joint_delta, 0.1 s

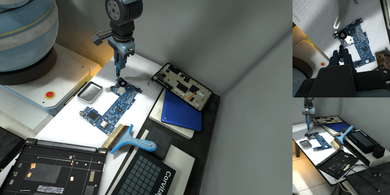R joints -6 68 3 125 23 -13 -83, 573 61 141, -1 -3 -100, 92 -38 0, 17. Camera 796 -333 595, -11 56 -82, 89 43 17

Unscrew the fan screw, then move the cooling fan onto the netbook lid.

R552503544495656492602483
